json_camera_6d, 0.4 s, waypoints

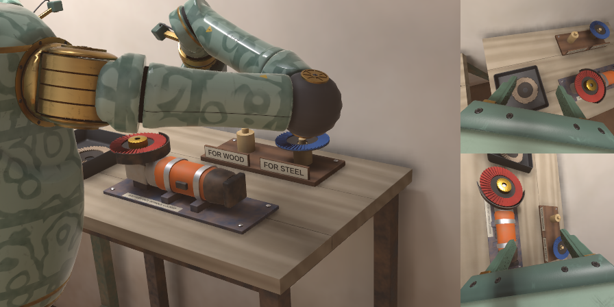R -50 -110 1414, 3 49 87, 37 -81 45, 90. L -335 -166 1632, 61 59 53, 43 31 -85, 80. Base. Camera 645, -7 -92 -38
{"right": {"position": [-0.050, -0.110, 1.414], "rotation": [-0.929, -0.306, 0.207, 0.368, -0.813, 0.451], "gripper": 0.090}, "left": {"position": [-0.335, -0.166, 1.632], "rotation": [0.665, -0.744, 0.069, 0.434, 0.309, -0.846], "gripper": 0.080}, "base": [0.000, 0.000, 0.000]}

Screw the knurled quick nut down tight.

{"done": true}
